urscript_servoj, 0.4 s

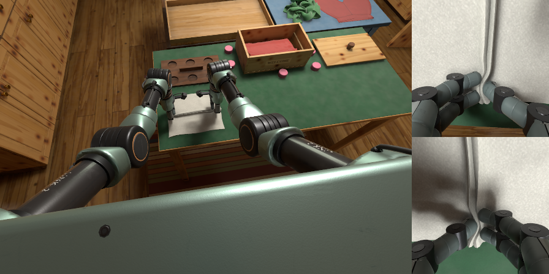R joints 38 -11 40 -9 -78 8, 591 -127 21, 1 0 -100, 100 1 1, 1, tips 0 -12 146, 12 6 147, -12 6 147. L joints 41 -15 33 -12 -74 14, 588 76 20, 1 -1 -100, -100 -2 -1, 1, tips 0 11 145, 12 -7 146, -12 -7 146. Torso joints 807. Base. Camera 114 -9 769, 41 -6 -91, -15 -99 0
servoj([0.6563, -0.1911, 0.7019, -0.1529, -1.3537, 0.1382]) # right
rq_move(253) # right
set_thumb([0.000, -0.012, 0.146]) # right
set_index([0.012, 0.006, 0.147]) # right
set_middle([-0.012, 0.006, 0.147]) # right
servoj([0.7158, -0.2686, 0.5672, -0.2068, -1.2930, 0.2511]) # left
rq_move(253) # left
set_thumb([0.000, 0.011, 0.145]) # left
set_index([0.012, -0.007, 0.146]) # left
set_middle([-0.012, -0.007, 0.146]) # left
set_torso([0.807])
set_base([0.000, 0.000, 0.0000])

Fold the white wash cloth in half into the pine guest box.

servoj([0.6513, -0.1989, 0.7701, -0.1586, -1.4167, 0.1329]) # right
rq_move(255) # right
set_thumb([0.000, 0.012, 0.133]) # right
set_index([0.012, -0.012, 0.138]) # right
set_middle([-0.012, -0.012, 0.138]) # right
servoj([0.6918, -0.2724, 0.6693, -0.2103, -1.3711, 0.2334]) # left
rq_move(255) # left
set_thumb([0.000, -0.012, 0.133]) # left
set_index([0.012, 0.010, 0.138]) # left
set_middle([-0.012, 0.010, 0.138]) # left
set_base([0.000, 0.000, 0.0001])
